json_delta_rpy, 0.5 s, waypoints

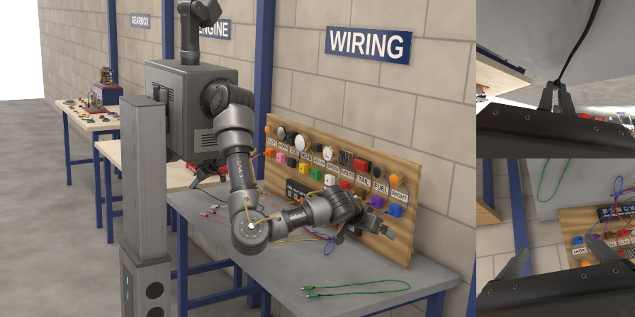R 448 -474 233, 80 22 -57, -27 96 0, 110. L 326 607 55, -39 51 -76, -79 -61 0, 12. Base. Camera -627 -1584 865, 46 85 -27, 88 -47 3

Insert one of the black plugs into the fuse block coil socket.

{"right": {"position": {"x": 0.1, "y": -0.1, "z": -0.1}}, "left": {"position": {"x": 70.5, "y": -79.5, "z": 22.4}, "rotation": {"roll": -0.1, "pitch": 0.0, "yaw": -33.4}, "grip": 0.00}}
